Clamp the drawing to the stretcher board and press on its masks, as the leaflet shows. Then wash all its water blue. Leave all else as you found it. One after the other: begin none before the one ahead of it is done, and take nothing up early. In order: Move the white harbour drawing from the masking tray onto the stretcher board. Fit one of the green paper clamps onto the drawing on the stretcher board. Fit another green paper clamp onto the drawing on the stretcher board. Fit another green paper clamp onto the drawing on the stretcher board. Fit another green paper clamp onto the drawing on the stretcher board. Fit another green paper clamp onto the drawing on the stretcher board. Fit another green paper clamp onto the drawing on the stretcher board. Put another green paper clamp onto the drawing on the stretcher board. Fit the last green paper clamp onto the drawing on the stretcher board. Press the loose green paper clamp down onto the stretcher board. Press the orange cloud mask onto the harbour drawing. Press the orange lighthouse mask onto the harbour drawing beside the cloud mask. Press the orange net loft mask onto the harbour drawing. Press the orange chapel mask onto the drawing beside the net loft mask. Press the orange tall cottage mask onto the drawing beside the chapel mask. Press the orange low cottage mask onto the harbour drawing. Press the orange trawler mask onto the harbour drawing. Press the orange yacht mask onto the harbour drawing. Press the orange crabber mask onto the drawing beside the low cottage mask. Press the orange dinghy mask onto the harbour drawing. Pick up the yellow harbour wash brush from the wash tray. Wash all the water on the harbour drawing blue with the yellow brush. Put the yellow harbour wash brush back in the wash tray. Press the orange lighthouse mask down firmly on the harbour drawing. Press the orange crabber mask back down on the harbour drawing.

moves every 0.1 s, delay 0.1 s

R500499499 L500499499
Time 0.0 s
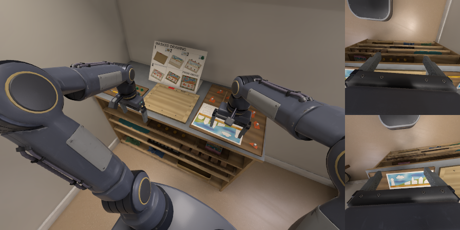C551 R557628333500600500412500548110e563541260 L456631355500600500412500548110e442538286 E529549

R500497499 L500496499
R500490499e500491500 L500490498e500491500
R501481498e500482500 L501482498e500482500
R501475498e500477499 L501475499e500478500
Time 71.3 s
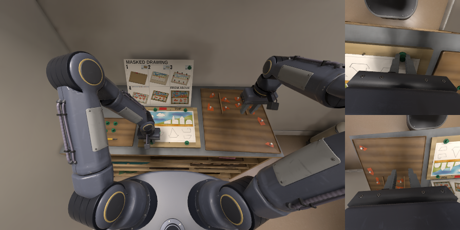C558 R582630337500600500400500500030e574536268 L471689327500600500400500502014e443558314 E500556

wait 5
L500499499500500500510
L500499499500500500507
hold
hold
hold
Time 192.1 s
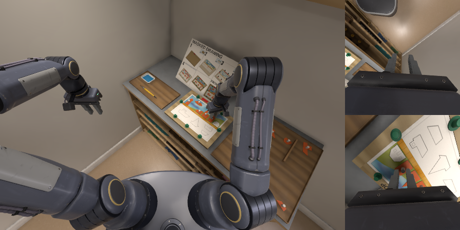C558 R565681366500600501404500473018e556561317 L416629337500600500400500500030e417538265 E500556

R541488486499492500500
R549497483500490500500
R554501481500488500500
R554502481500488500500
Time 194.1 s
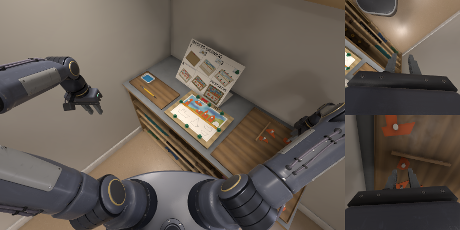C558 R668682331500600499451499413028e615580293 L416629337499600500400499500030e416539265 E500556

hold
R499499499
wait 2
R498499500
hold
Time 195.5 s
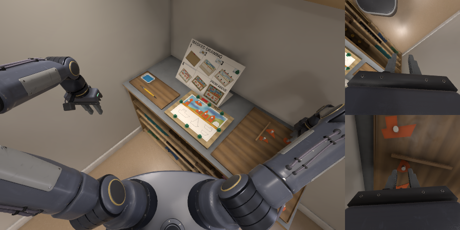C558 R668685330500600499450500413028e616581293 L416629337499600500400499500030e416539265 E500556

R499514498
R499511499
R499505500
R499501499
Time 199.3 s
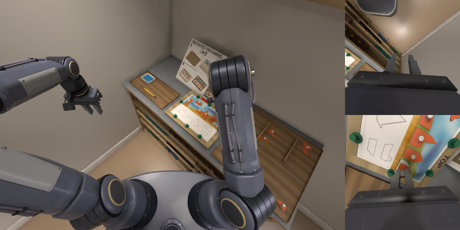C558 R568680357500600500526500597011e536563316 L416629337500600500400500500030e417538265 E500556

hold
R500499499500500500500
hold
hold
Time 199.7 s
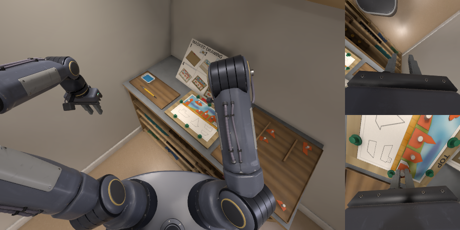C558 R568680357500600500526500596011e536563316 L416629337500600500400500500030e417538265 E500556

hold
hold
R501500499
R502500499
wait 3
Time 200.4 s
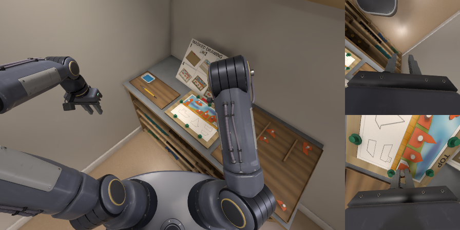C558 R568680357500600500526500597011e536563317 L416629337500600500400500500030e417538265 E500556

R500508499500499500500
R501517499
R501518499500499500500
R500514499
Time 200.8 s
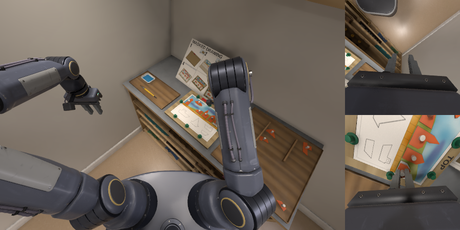C558 R569685357500600500525500597011e537565318 L416629337500600500400500500030e417538265 E500556

R500509498
R501506499500500500510
R501503499500500500507
R500501499
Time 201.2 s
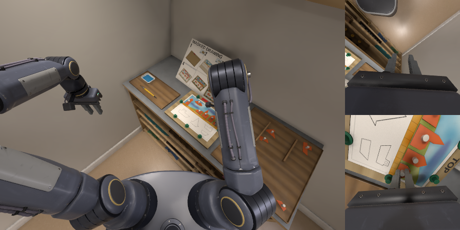C558 R569689357500600500525500597011e538568321 L416629337500600500400500500030e417538265 E500556

R500500499
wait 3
R501500499
R500501499
R500501499
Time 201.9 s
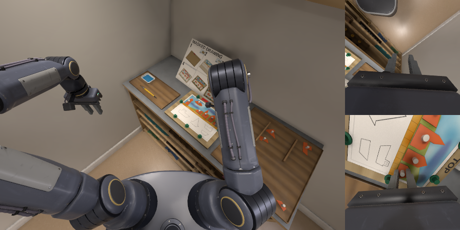C558 R569689357500600500525500597018e538568321 L416629337500600500400500500030e417538265 E500556

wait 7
R500500499
R500499499
hold
R500500499
R501501499
R501501499
R501502499
hold
hold
hold
hold
hold
hold
R501501499
hold
R501500499
R501498499
R501495499
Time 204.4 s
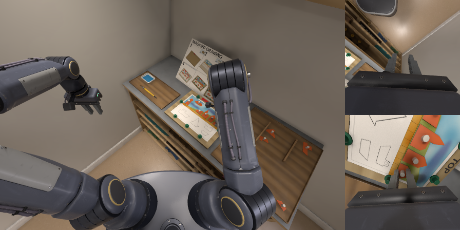C558 R568689357500600500525500597018e538568321 L416629337500600500400500500030e417538265 E500556

R500487499
R502479498500500500510
R511475496501501500500
R523477493500502500500
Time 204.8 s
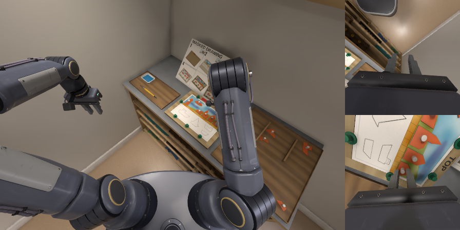C558 R569684357500600500525500597018e537565318 L416629337500600500400500500030e417538265 E500556

R537487489500503500500
R547497486500504500500e527500504
R552501484500504500500
R552501484500504500500
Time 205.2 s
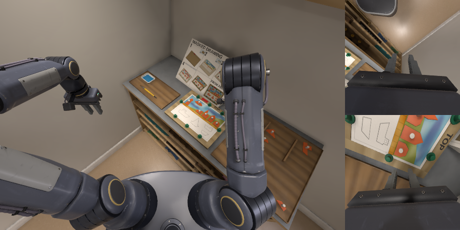C558 R586679352500600500530500596028e549561317 L416629337500600500400500500030e417538265 E500556

R551501484500504500500
R553502484500504500500
R551502485500504500500
R552501484500504500500
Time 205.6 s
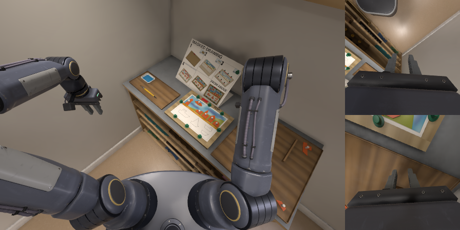C558 R608679345500600500535500594028e564564318 L416629337500600500400500500030e417538265 E500556

R552501484500504500500
R551501484500504500500
R552501484500504499500e531516500
R552501484500504499500e530518499
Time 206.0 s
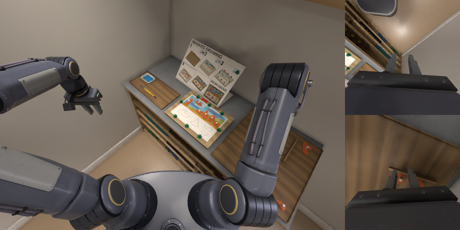C558 R630680339499600500541501591028e578569317 L416629337500600500400500500030e417538265 E500556

R552501484500504500500e532519497
R551501484501504500500e533520495
R551501484501504499500
R551502484500504499500
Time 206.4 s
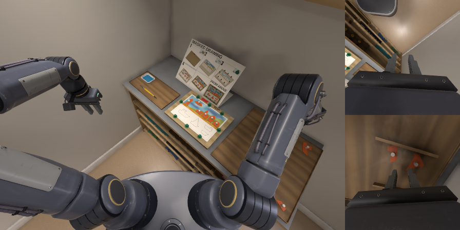C558 R652681332499600500546500589028e592578315 L416629337500600500400500500030e416539265 E500556

R550501485500504500500
R550501484500504500500
R551501484501505499500
R550501484501504499500
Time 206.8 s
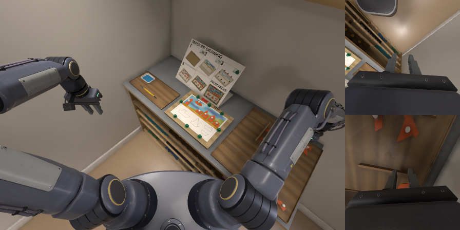C558 R671682327499600499551501586028e604587311 L416629337500600500400500500030e416538265 E500556

R543500486501504500500
R533500490
R519500495500501499500
hold
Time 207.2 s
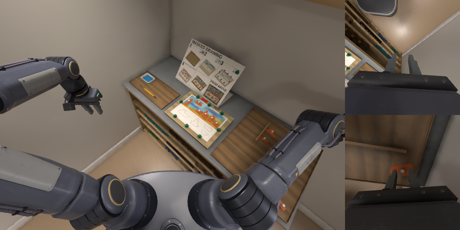C558 R689682321499600500555500583028e617601301 L416629337500600500400500500030e416539265 E500556

R499498500
hold
R499500499
R499507497
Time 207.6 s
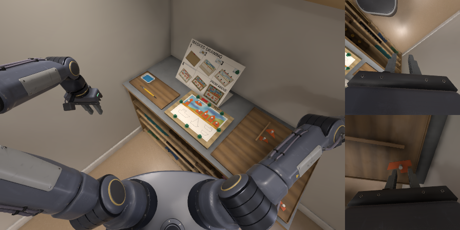C558 R691682321500600500556500583028e618603300 L416629337499600500400499500030e416539265 E500556

R498514496
R498517496
R499516497
R499514497
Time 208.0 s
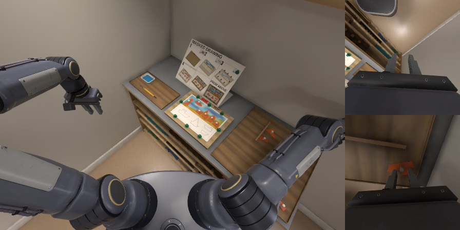C558 R691688320500600500556500583028e619606300 L416629337499600500400499500030e416539265 E500556

R499511498
R499505499
hold
hold
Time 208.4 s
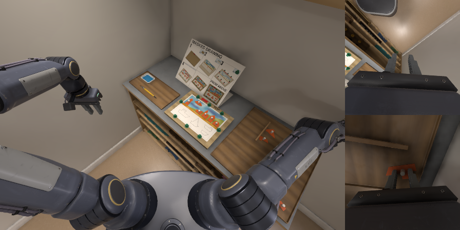C558 R691693319500600500556500583028e619608300 L416629337499600500400499500030e416539265 E500556

R499499500500500500472
hold
hold
hold
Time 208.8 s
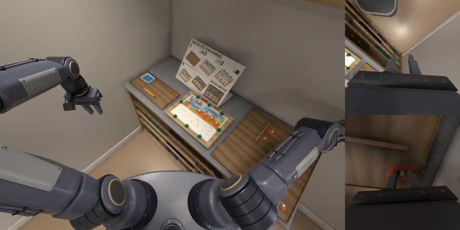C558 R691693320500600500556500583011e619608300 L416629337499600500400499500030e416539265 E500556

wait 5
R499498499
hold
R498498499
hold
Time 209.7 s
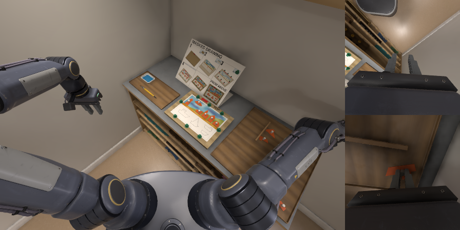C558 R690693319500600500556500583010e619608300 L416629337499600500400499500030e416539265 E500556

hold
hold
R500486499
R498473500
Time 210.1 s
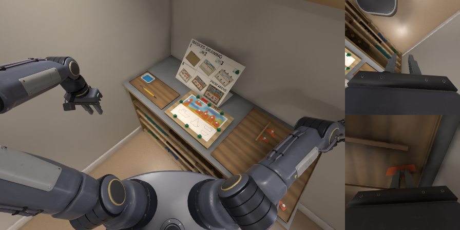C558 R690693319500600500556500583010e619607301 L416629337499600500400499500030e416539265 E500556

R490466502501498500500e488472509
R479467506500496500500
R465478511500493500500
R452491515500490500500
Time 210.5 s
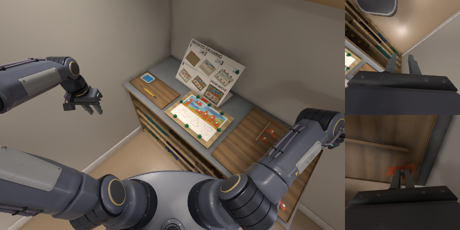C558 R685679322501600500552499585010e611592306 L416629337499600500400499500030e416539265 E500556

R445499517499488500500
R445500518499488500500
R446500517500488501500
R445499517500488501500e466477511
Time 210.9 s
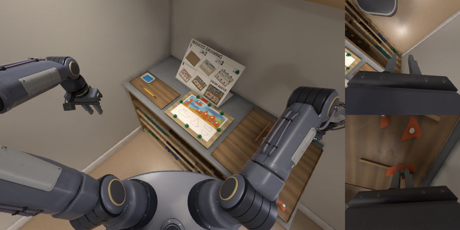C558 R665679328501600500539500592010e599580312 L416629337499600500400499500030e416538265 E500556

R446499517500488500500
R446499518500488500500
R446500517500488501500
R447500517500489500500
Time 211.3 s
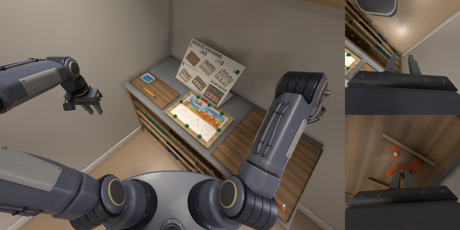C558 R639679337500600500519499598010e582569315 L416629337499600500400499500030e417538265 E500556

R447500517500489500500
R445500518500488500500
R447500517499488500500
R447500517500489501500e466494504
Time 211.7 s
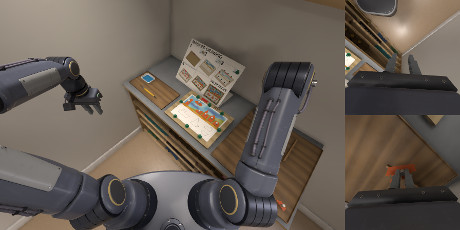C558 R617679345500600500502500600010e569563316 L416629337499600500400499500030e417538265 E500556

R447500517500489501500e467495503
R447499517500488500500
R447499517500488500500
R446500517500488500500
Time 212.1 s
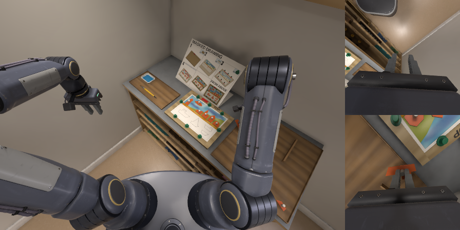C558 R594679352500600500485500599010e555561317 L416629337499600500400499500030e417538265 E500556

R447500517500489501500
R447500517500489501500
R448500517500488500500
R447500517500488500500
